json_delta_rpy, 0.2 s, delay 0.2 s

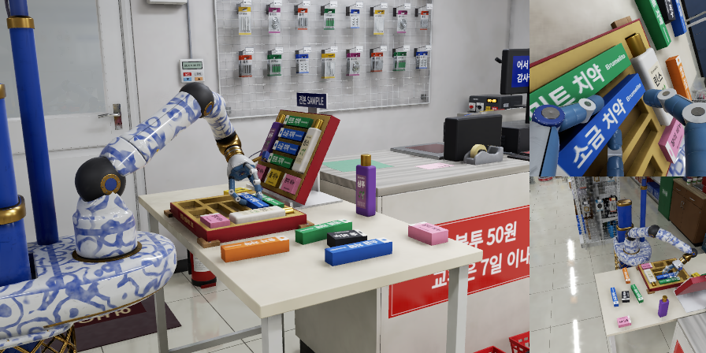R 518 149 68, 1 -75 -66, -85 -35 39, 49, tips 0 -26 148, 35 20 147, -28 12 148. Base. Camera -122 -1211 436, 44 88 -20, 89 -45 -3

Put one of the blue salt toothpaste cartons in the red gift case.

{"arm": {"position": {"x": -0.2, "y": 0.2, "z": 5.2}, "grip": 0.42, "thumb": {"thumb_x": 0.0, "thumb_y": -6.1, "thumb_z": -0.7}, "index": {"index_x": 4.6, "index_y": 2.4, "index_z": 0.0}, "middle": {"middle_x": -4.3, "middle_y": 3.8, "middle_z": -0.8}}}
